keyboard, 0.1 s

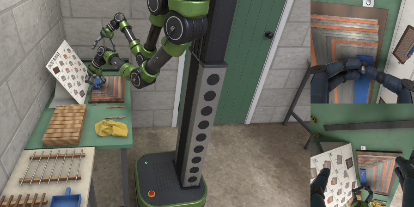R -332 593 1532, -21 94 -26, 96 25 13, 126, tips 0 -75 145, 12 74 147, -12 74 146. L -339 731 1250, 0 100 0, -99 0 -11, 7, tips 0 13 128, 12 -11 131, -12 -11 130. Base. Camera 1583, 3 56 83, 100 -5 0

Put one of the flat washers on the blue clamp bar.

R> d4 f4 s14 i1 q3 l1 x17 thumb 0 4 0 index 0 -3 0 middle 0 -3 0 L> r2 x2 index 0 -1 1 middle 0 0 1
